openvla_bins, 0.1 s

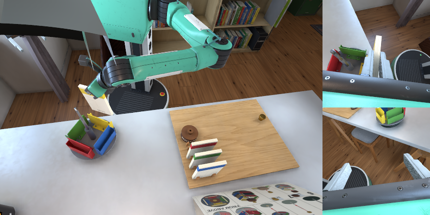R -640 -320 872, 67 73 12, -62 64 -45, 110. L -271 -71 668, -71 17 68, 36 -74 56, 12. Base. Camera 790, 3 -59 -80

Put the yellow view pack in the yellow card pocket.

128 128 128 128 128 128 255 125 127 129 128 128 129 1 128 128 128
